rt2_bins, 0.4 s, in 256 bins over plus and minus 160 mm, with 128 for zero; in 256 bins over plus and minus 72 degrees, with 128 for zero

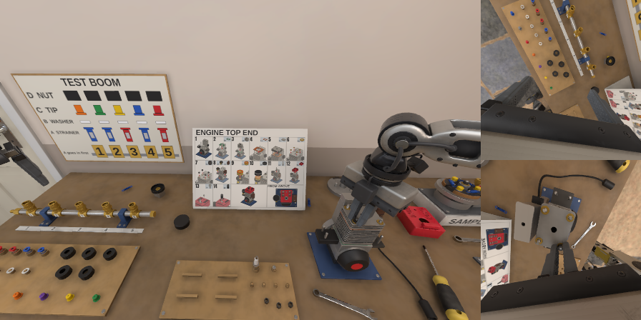R 358 -322 197, 0 0 -100, -95 -33 0, 10. L 410 361 312, 27 11 -96, 66 -75 10, 110. Base. Camera 128 -14 537, 82 -13 -55, -16 -99 0

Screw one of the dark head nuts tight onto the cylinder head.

0 127 128 127 128 128 127 208 128 128 128 128 128 128 0 128 128 128
